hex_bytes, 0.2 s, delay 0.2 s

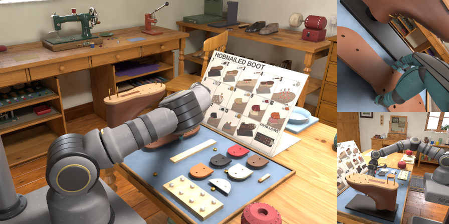R 18 580 1022, 0 100 0, -64 0 77, 64, tips 13 2 104, 18 76 105, 4 81 105. Base. Camera 609, 0 43 90, 100 1 0

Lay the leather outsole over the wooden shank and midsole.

80180B61180080080063F800800800800800800800800800800800800
